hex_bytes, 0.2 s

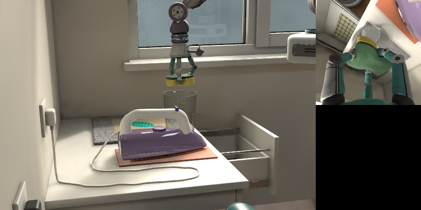R 78 225 1386, 3 100 0, -96 3 -28, 37, tips 0 -27 122, 21 12 123, -21 12 123. Camera 1232, 0 22 97, 100 2 0

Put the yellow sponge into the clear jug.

7F98178E27F67FA7F2D00800800800800800800800800800
